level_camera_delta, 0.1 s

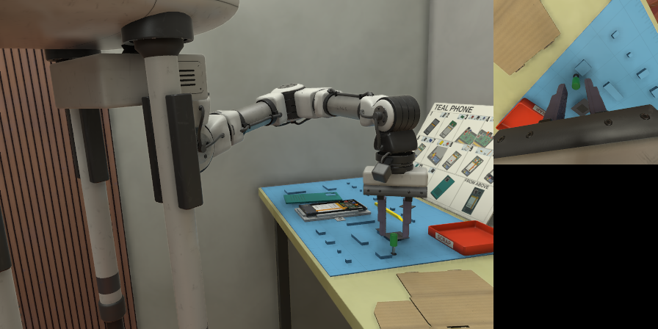R 270 293 716, 0 100 0, -93 0 38, 30. Base. Camera 346, -1 20 98, 100 6 0

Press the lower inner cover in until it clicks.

R500480500
